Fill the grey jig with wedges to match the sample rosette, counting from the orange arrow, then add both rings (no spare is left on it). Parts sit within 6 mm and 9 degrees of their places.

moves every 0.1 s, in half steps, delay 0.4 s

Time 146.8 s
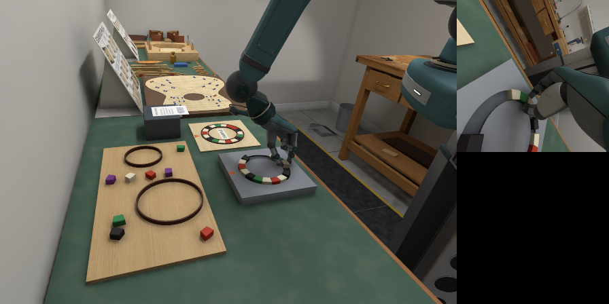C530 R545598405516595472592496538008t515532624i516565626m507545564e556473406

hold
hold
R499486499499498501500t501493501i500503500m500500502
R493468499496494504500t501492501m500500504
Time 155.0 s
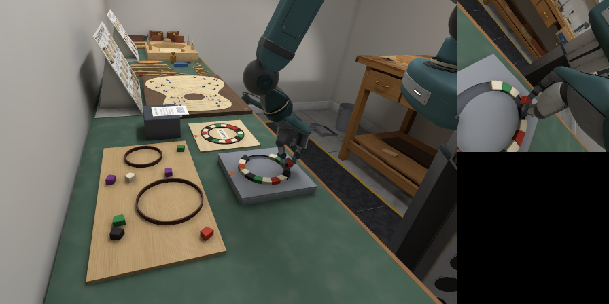C530 R547593396501599486595504531006t515531625i516560626m507544564e562462397

R500510503
R500514503
R500516503
R500514508499500499500
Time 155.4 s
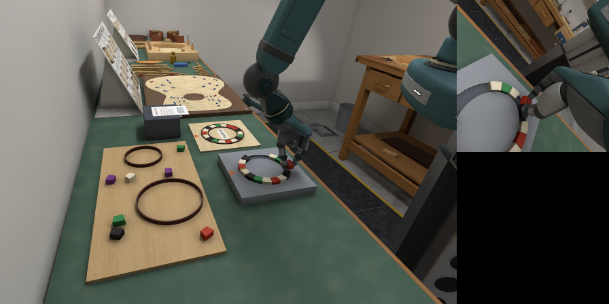C530 R547593397501599486595503531006t515531625i516560626m507544564e562463397

R499508516497500497500
R498504520494500497500
R498502520494500497500
R496502518494500497500
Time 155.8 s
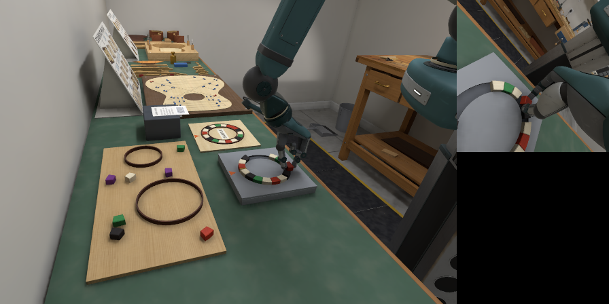C530 R547596397501599486595503531006t515531625i516560626m507544564e561464397

R496502518496500499500
R493502519496500499500
R493502516497500497500
R496504510497500497500
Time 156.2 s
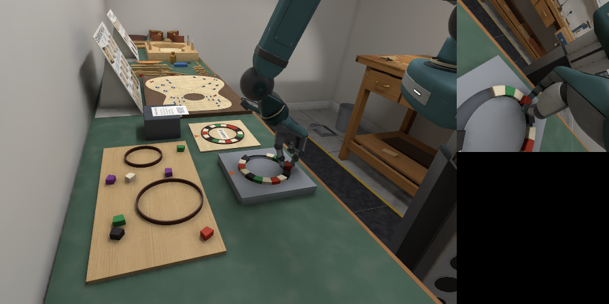C530 R547597401503598483595502531006t515531625i516560626m507544564e560466401

hold
R500508500
R501510499t500505498i501495498
R500508500t500502500i500498500
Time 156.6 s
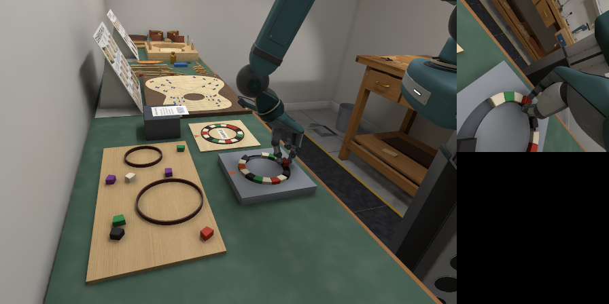C530 R546597405505598479595502530006t515531625i516560626m507544564e559467404

Rt500499500i500501500
R500502500t500497500i500503500
Rt500495500i499505500
Rt500495500i499506500m500499504
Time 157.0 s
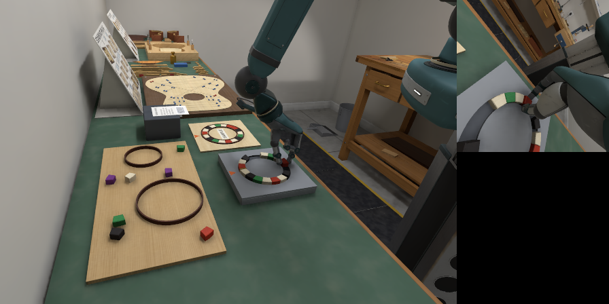C530 R546598405506598479595501530006t515531625i516560626m507544564e558468405

Rt500499500i500504500m500500504
Rm500500504
hold
Ri500499500m499500502
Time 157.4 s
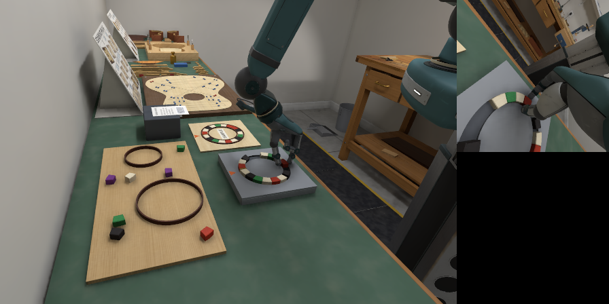C530 R546598405505598479595501530010t515528625i515563626m507544564e558468405

Rm499500502
Rm500500502
Rm500500502
R500500500t500496500i500504500m500500502
R499486499499498501500m500500502
R497470494496494504500m500500502
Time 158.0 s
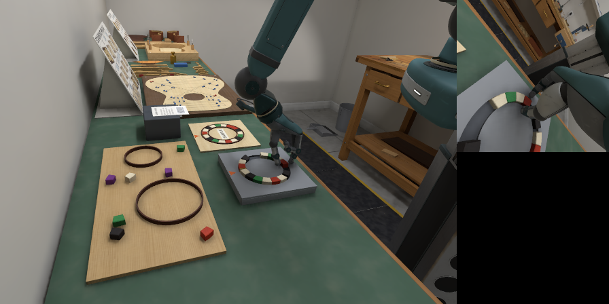C530 R546598405505598479595501530013t515527625i515567626m506543570e558468405

R487466482488480513500m500500502
R474472467478462523500
R465484453471444533500
R456492444468434539500
R452498440470428540500
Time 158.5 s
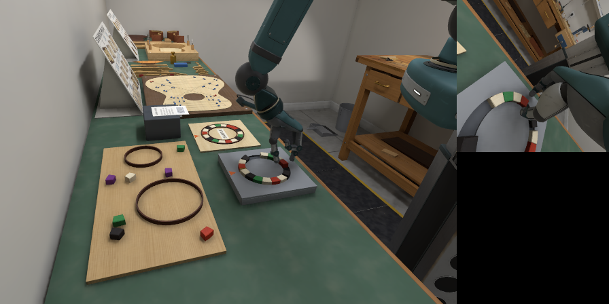C530 R545595404504597477595503532018t515523625i516570626m506543573e560465404

R451502442473424540500
R449504440478422540500
R448504439483424541500
R448504439487424543500
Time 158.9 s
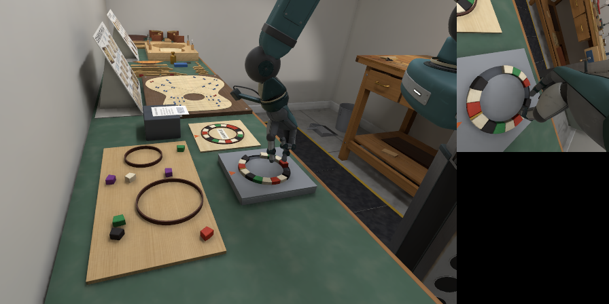C530 R538590394495591458572532562019t515523625i515571626m506543574e566456400

R448502436491422544500
R449502435495422545500
R448502433500424547500
R449502432504424548500
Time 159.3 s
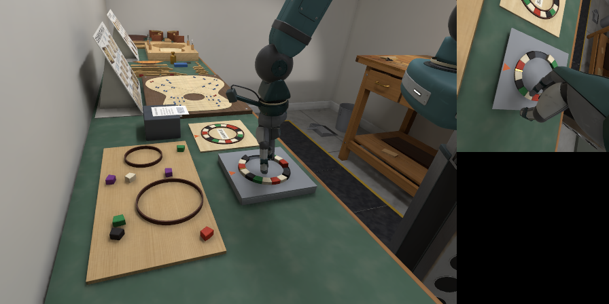C530 R527590380500581442516558580019t515523625i515571626m506543574e568454394

R450502430508426549500
R452502429511430552500
R455504429514434552500
R460512437517442546500
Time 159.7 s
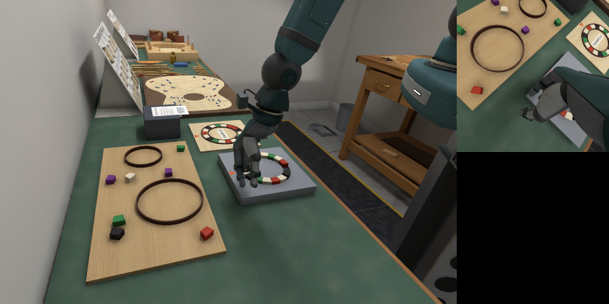C530 R515590364509581442444552565019t515523625i515571626m506543574e568456387

R468518450515454539500
R479524467509470528500
R490528482505484515500
R497520492502494507500
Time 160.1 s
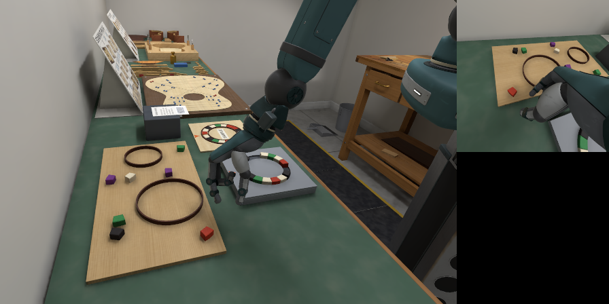C530 R505590351506588453408523533019t515523625i515571626m506543574e567460382

hold
hold
R500502500
R497504500
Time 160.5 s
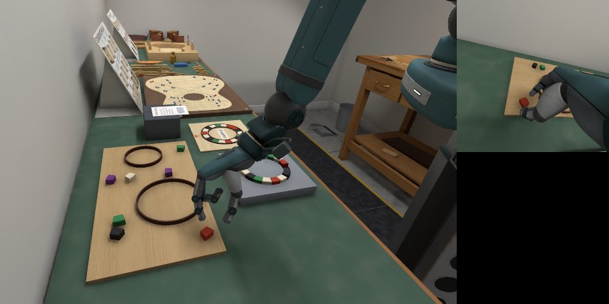C530 R500594344497592462400501509019t515523625i515571626m506543574e564467378

R489514497
R483522495
R487524496
R494520500
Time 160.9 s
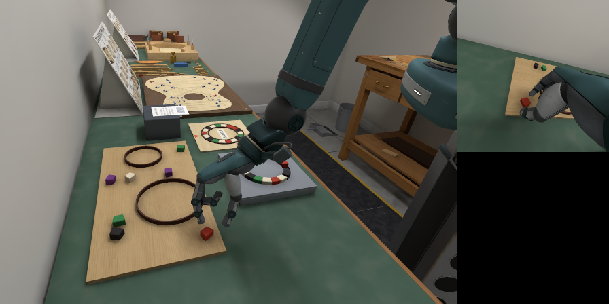C530 R500595344497592462400500509019t515523625i515571626m506543574e564468378

R500516503
R501510501t500506500i500493500
R500506500
Rt500506500i500493500
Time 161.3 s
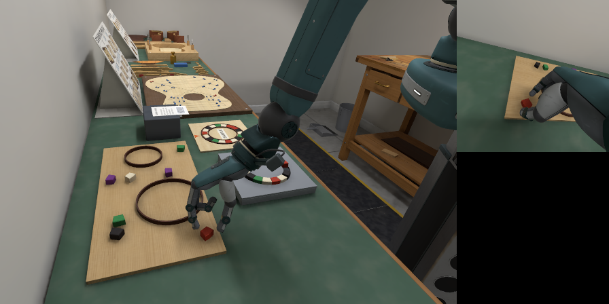C530 R497599343497592462400500509019t515523625i515571626m506543574e562473377

Rt500505500i500493500
Rt500505500i501493500
Rt500505500i501492500
Rt500503499i501495498
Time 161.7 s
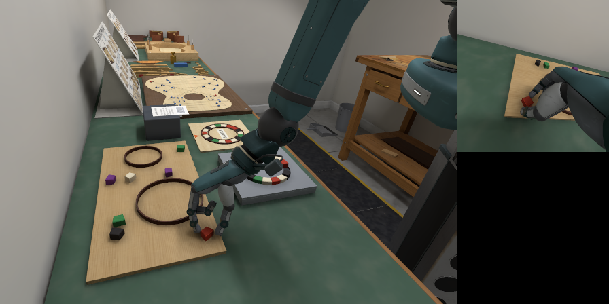C530 R498601343497592462400500509013t515527625i516566626m506543574e562474377

Rt501507498i501492497m500500498
R500502500504496501500t501508497m500500497
R498502496521476501500t501511497i501491497m500500497
R498504493538456501500t501509498m500500497
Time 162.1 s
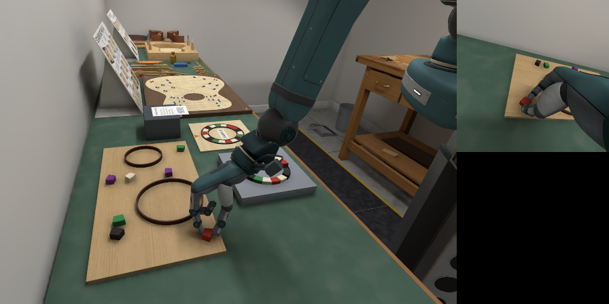C530 R497601343497592462400500509006t515531625i516560627m506543574e562474377

R498504493544446503500
R500502492541444509500m500500497
R501502493538444512500
R504504493536446515500t500509498i501492498m500500497
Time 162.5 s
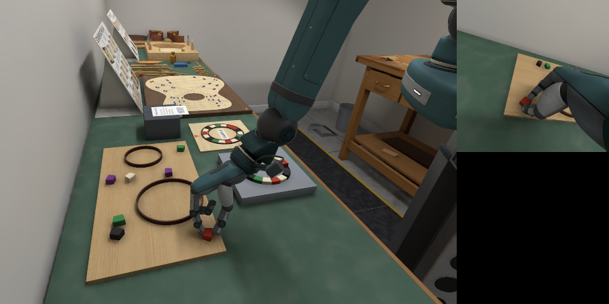C530 R497601343499595468400499502005t515531625i516559626m506544571e562473377

R504504493534446519500
R506502494532448522500m500500497
R504488498519468515500
R506470503
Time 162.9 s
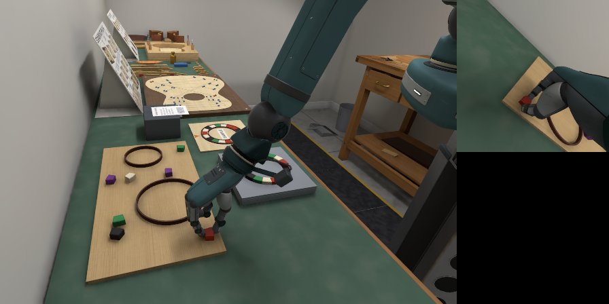C530 R497601342500600499408500461006t516531625i516559626m506544568e563473375

R519454521501500501500
R536450543503502500500
R560464568503504500500
R574484587503508500500
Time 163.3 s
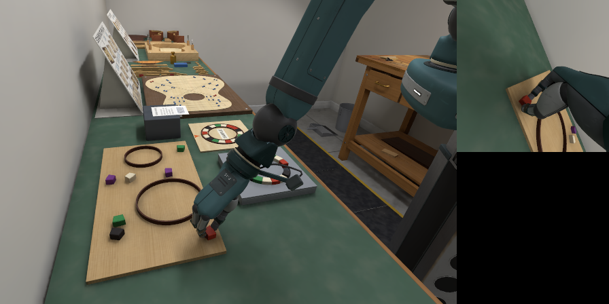C530 R498600342483597518426500432005t516531625i516559626m507544565e564472373

R581496597503510500500
R581502600503510500500
R583504601504512498500
R583504601504514498500
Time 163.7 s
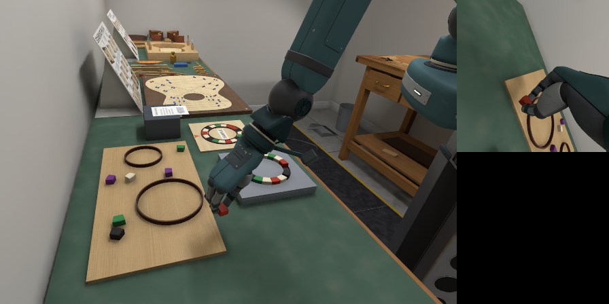C530 R505590351483597519426500433005t515531625i516559626m507544565e569460378

R581504600503516500500
R580504599503516500500
R571508588504516498500
R558512575504514498500
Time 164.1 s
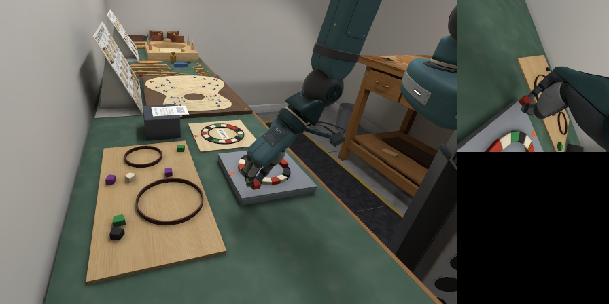C530 R523589371484596522421501439005t515531625i516559626m507544565e571452386

R537520552503510500500
R520524531503506500500
R509518514
hold
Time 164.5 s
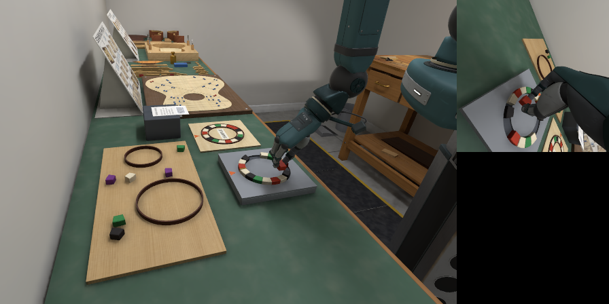C530 R541590391486596526414502448005t515531625i516559626m507544565e571450395

hold
hold
R499504504496508502500
R499506507490514502500
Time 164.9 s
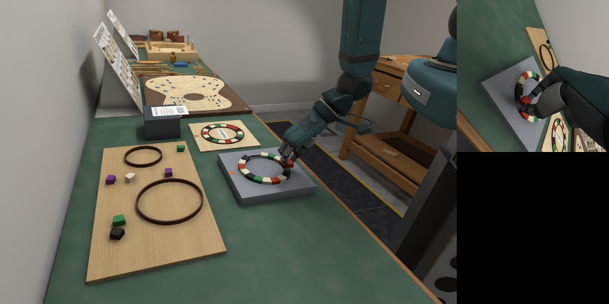C530 R546593398488595528412503453005t515531625i516559626m507544565e567454399

R499510504493512502500
R500516503
R500514506501500501500
R500508511503500503500
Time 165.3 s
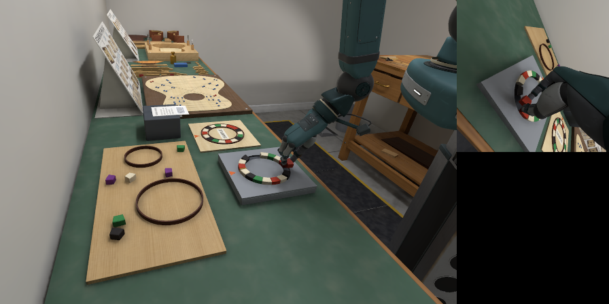C530 R546594398488596527411502454005t515531625i516559626m507544565e567455400

R499504516504500501500
R499502516504500501500
R496502516504500501500
R497504514
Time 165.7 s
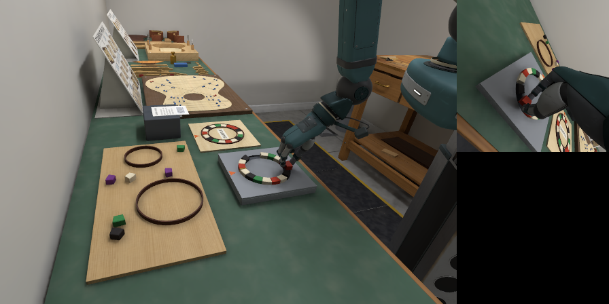C530 R546596400488596525409499459005t515531625i516559626m507544565e564458401

R497504509
R499504504501500501500
R499508501
R500512500t501507498i501494498m500501500
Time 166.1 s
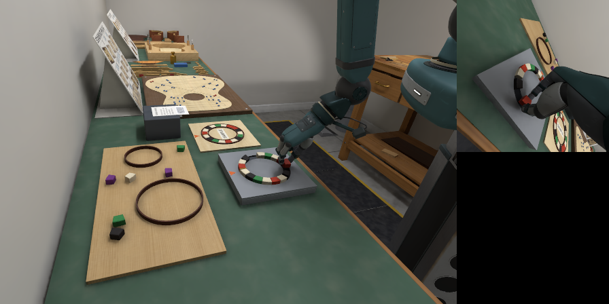C530 R546596403487595527409500459005t515531625i516559626m507544565e564458403

R500510500t500502499i500498499m500501500
R500506500t500499500i500501500m500499500
Rt500497500i500503500m500499500
Rt500495500i499505500
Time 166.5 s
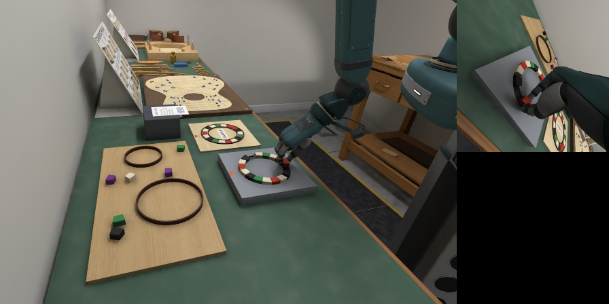C530 R545597404487595528409500459005t515531625i516559626m507544565e563459404

Rt500494499i499508499m500499503
Rt500498500i500505500m500498504
Rt500501500i500502500m500500507
hold
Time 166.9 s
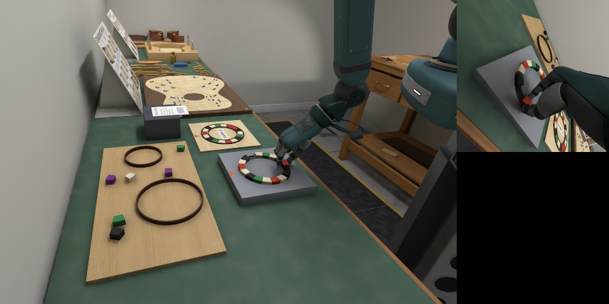C530 R545598404487595528409499459008t515529625i516561626m507544565e563460404

hold
Rm500500502
Rm499500502
hold
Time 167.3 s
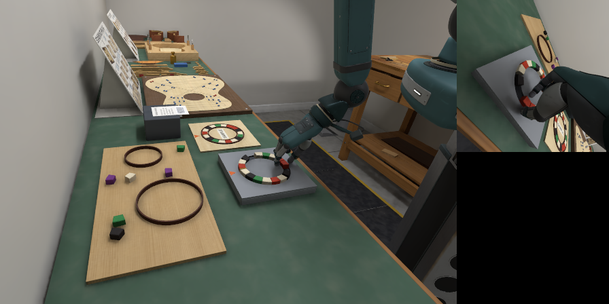C530 R545598404487595528409499459014t515526625i515568626m507542569e563460404

R500500500t500496500i500503500
R499484499
R493468493500498500500
R468464475500492500500
R438470455503484500500
R411484437504480501500
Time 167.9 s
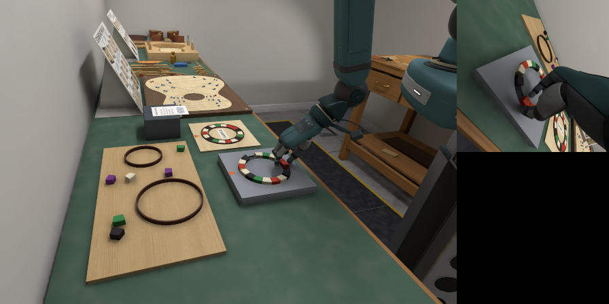C530 R545597404487595528409500459015t515525625i515568626m506543574e564459404

R398494424503480503500
R394500420503480503500
R392500419503482503500
R393502418503482503500
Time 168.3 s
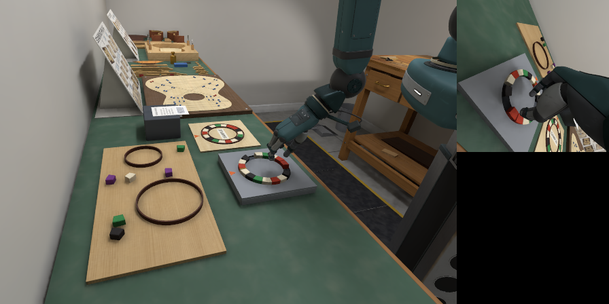C530 R538591399485595528412500453018t515523625i515570626m506543574e569452401

R392502416503484503500
R392502416502486504500
R393502418502486504500
R393502418502486504500
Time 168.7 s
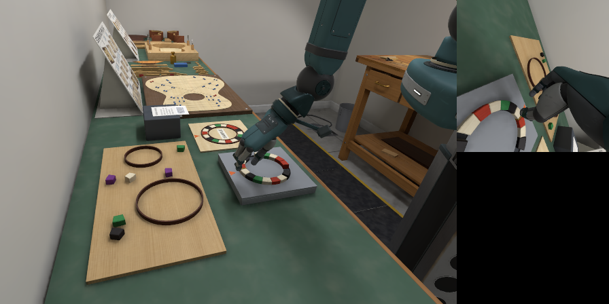C530 R515590383480594528420500441018t515523625i515570626m506543574e568454393

R393502418502488504500
R394504420502488504500
R396506420502488504500
R408512429502490504500
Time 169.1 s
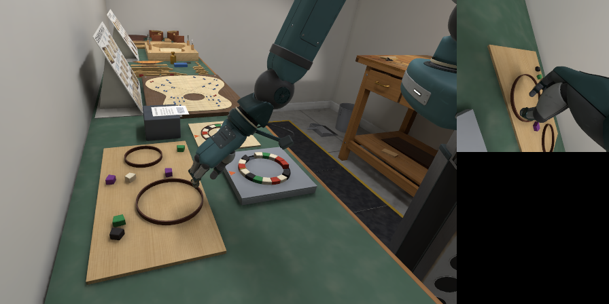C530 R491590366475593528427500432018t515523625i515570626m506543574e564463385

R424518441502492504500
R451528461
R474532481
R490522493
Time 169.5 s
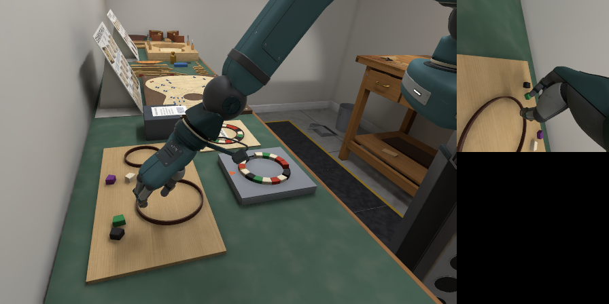C530 R468590348471592527433501426018t515523625i515570626m506543574e559478379

hold
hold
hold
R500514497
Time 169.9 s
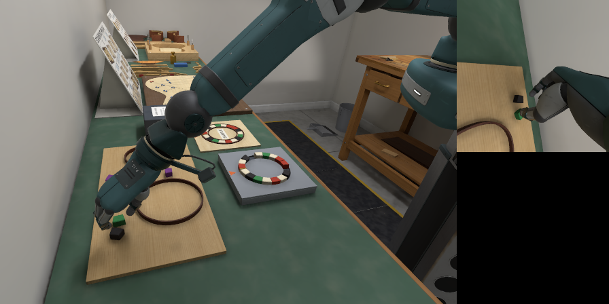C530 R456594340469591527436501423018t515523625i515570626m506543574e556495376

R498524496
R497526497
R499522499
R500516500
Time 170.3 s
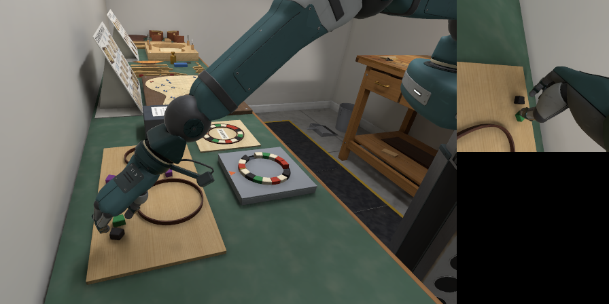C530 R456595339468591527436500423018t515523625i515570626m506543574e556496376

R500512500t500507500i500493500
hold
Rt500507500i500493500
Rt500505500i501493500
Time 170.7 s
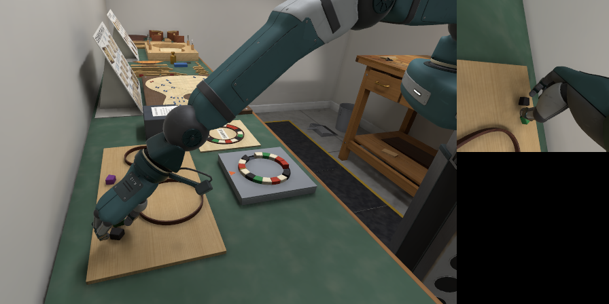C530 R455600339468591527436500423018t515523625i515570626m506543574e556502375

Rt500505500i501493500
Rt500503500i500496500
Rt500504499i500494498
Rt501507498i501492497m501500497
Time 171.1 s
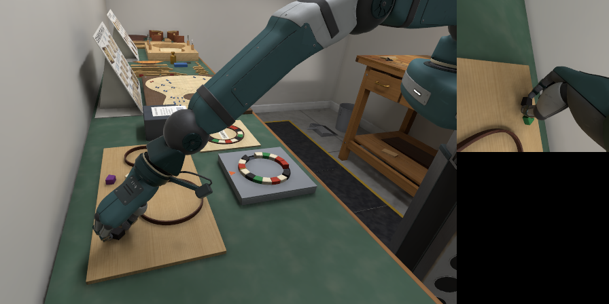C530 R455601339468591527436500423009t515529625i515564626m506543574e556502375

hold
Rt501511497i502491497m500500497
R500498500t500510498m500500497
R501484501m500500497
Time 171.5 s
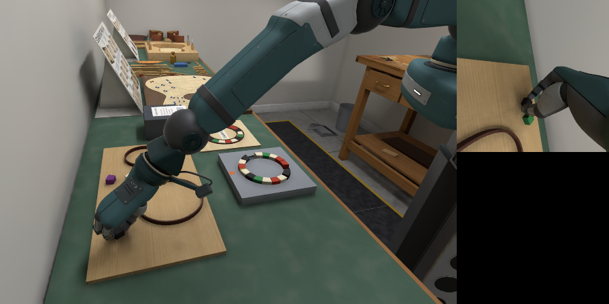C530 R455601339468591527436500423006t515531625i515560626m506543574e556502375

R506466503
R527454518499502499500m500500497
R555452536497506497500
R583466555494512494500
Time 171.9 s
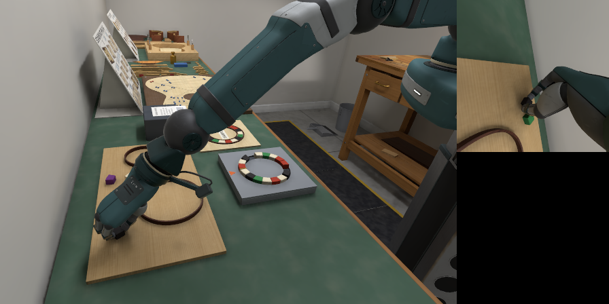C530 R455601339468591527436500423005t515531625i516560626m506543571e556502375

R602486567494514492500t501509497m500501498
R611498572493516490500
R612502574493516490500
R611502575493518490500
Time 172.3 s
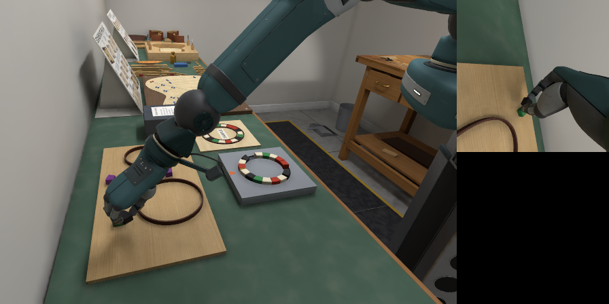C530 R461592342469591526434499424005t515532625i516560626m507543567e557487377

R611504575493518490500
R612504577494518489500
R612504577496520490500
R611504575494520492500
